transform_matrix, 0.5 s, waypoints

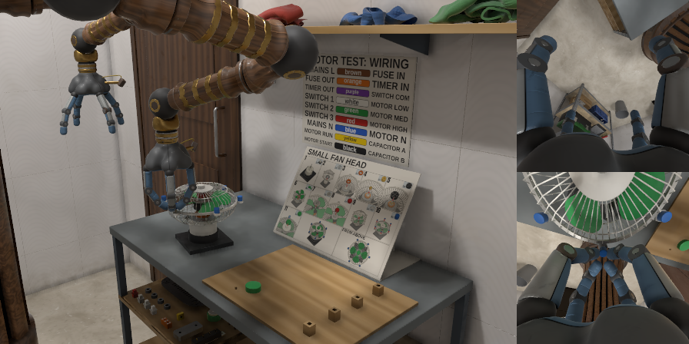R 479 69 168, 0 0 -100, -61 -79 0, 17, tips 0 -21 178, 21 2 178, 0 16 176, -16 0 175. L 561 562 324, 0 0 -100, 0 -100 0, 195, tips 0 110 179, 110 0 179, 0 -110 179, -110 0 179. Base. Camera -330 -930 634, 73 62 -28, 64 -77 -1
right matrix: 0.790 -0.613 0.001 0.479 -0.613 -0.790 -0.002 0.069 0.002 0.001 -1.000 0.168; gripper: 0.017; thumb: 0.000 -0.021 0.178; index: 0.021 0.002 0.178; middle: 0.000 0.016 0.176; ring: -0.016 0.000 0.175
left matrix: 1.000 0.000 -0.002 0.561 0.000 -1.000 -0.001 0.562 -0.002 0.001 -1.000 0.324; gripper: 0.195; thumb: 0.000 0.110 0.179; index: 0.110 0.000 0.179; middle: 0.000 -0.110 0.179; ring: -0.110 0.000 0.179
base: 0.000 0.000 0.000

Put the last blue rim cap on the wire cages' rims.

right matrix: 0.790 -0.613 0.002 0.480 -0.613 -0.790 -0.004 0.070 0.003 0.002 -1.000 0.161; gripper: 0.002; thumb: 0.000 -0.017 0.176; index: 0.016 -0.002 0.176
left matrix: 1.000 0.001 -0.001 0.561 0.001 -1.000 0.000 0.562 -0.001 0.000 -1.000 0.324
